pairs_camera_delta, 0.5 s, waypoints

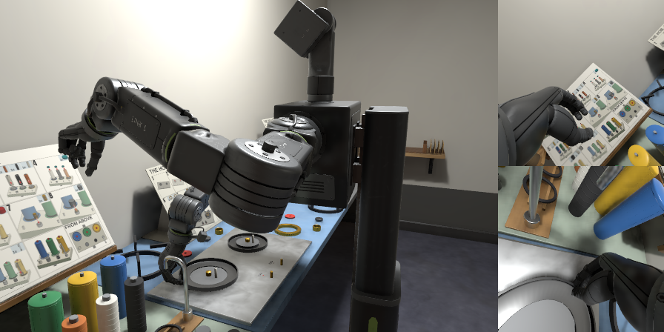R -187 311 1024, 28 84 47, -81 47 -36, 0, tips 13 33 104, 19 44 104, 6 45 104, -9 36 47, -18 35 43. L -324 1 733, -28 87 40, 76 46 -47, 22, tips 13 -22 104, 20 -56 105, 5 -56 105, -8 -34 55, -18 -33 50. Base. Camera 555, 0 -98 -21

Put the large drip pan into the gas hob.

R: position x=+1 y=+11 z=+2 rotation rx=+0.1 ry=+0.0 rz=-0.1 thumb thumb_x=+2 thumb_y=+24 thumb_z=-11 index index_x=-1 index_y=-8 index_z=-4 middle middle_x=-1 middle_y=-10 middle_z=-5 ring ring_x=+0 ring_y=+0 ring_z=+0 little little_x=+1 little_y=-1 little_z=+1 | L: position x=+1 y=-1 z=+1 rotation rx=-0.2 ry=+0.2 rz=+0.2 grip=-1 thumb thumb_x=+0 thumb_y=+1 thumb_z=+0 middle middle_x=+0 middle_y=+0 middle_z=-1 ring ring_x=+0 ring_y=+0 ring_z=+0 little little_x=+0 little_y=+0 little_z=+0 | base forward=+0 left=+0 turn_left=+0.0
